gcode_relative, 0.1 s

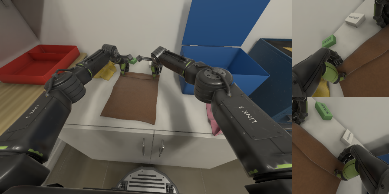R 709 -21 19, -2 -2 -100, 100 2 -2, 31, tips 15 24 124, 21 70 125, 4 70 125, -12 71 122, -28 73 110. L 731 180 18, -2 1 -100, -97 23 3, 31, tips 15 -24 124, 21 -70 125, 4 -70 125, -13 -71 121, -28 -73 109. Base. Head 3 49. Camera 102 5 486, 66 3 -75, 5 -100 0

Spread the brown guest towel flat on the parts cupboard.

T1 G91 G1 X-0.3 Y-0.1 Z-0.5 A0.0 B0.0 C0.0 S30.9
T1 M100 (thumb) -0.2 1.5 -0.1
T1 M100 (ring) 0.0 -4.0 0.0
T1 M100 (little) 0.1 -4.1 0.0
T2 G91 G1 X-0.2 Y0.2 Z-1.2 A0.0 B0.0 C0.0 S31.9
T2 M100 (ring) 0.0 3.4 0.1
T2 M100 (little) 0.0 4.3 0.0
